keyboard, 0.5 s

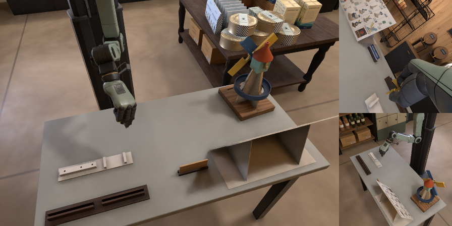R -172 687 582, -13 95 -27, 65 -12 -75, 0, tips 19 43 149, 22 69 150, 8 55 76, -13 51 68. Camera 876, 0 74 68, 100 0 0

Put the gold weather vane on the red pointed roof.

> d99 r38 w48 q1
